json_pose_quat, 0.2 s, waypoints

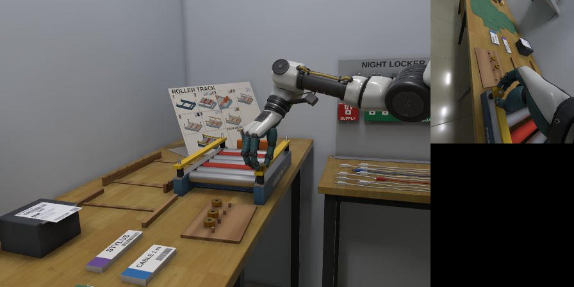R 549 -389 107, 3 4 -100, 59 81 5, 22, tips 15 28 124, 24 66 126, 6 65 125, -10 40 66, -21 39 59. Base. Camera 310 523 380, 36 -91 -22, -93 -36 -4
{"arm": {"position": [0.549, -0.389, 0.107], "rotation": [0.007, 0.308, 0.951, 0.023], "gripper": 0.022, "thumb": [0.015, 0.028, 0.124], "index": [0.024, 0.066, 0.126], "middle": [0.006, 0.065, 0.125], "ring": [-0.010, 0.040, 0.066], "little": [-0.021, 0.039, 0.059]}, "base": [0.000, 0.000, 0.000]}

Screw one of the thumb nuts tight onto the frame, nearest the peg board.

{"arm": {"position": [0.549, -0.390, 0.107], "rotation": [0.006, 0.315, 0.949, 0.023], "gripper": 0.004, "thumb": [0.018, 0.058, 0.111], "index": [0.022, 0.051, 0.120], "middle": [0.005, 0.053, 0.119], "ring": [-0.010, 0.040, 0.063], "little": [-0.021, 0.039, 0.056]}}
